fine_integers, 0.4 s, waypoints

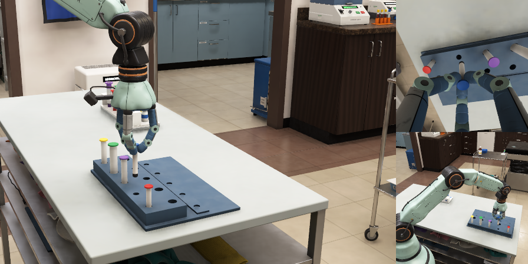R 431 -443 142, 1 -1 -100, 65 76 0, 6, tips 0 -10 146, 10 6 146, -10 6 146. Base. Camera 16 -1487 540, 46 84 -31, 88 -47 2
43090,-44257,14226,10798,29401,-127,626,0,-1018,14560,1038,592,14565,-974,566,14582,0,0,0

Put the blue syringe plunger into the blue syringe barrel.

46199,-36294,17675,10240,29647,-73,0,0,-345,14241,34,61,14035,17,30,14051,-2,-10,0
